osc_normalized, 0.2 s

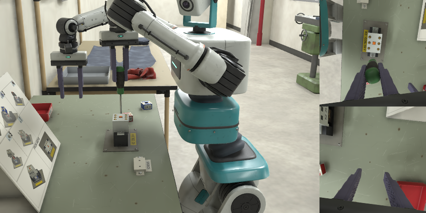R 514 -212 130, 0 0 -100, 100 -3 0, 58. L 327 -115 218, 0 0 -100, 98 22 0, 29. Base. Camera 332 1204 538, -11 -94 -31, -99 11 1

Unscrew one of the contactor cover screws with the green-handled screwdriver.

[0.000, 0.000, 0.000, 0.000, 0.000, 0.000, 0.09, -0.001, -0.003, 0.000, -0.001, -0.002, 0.629, 0.70, 0.000, 0.000, 0.000]
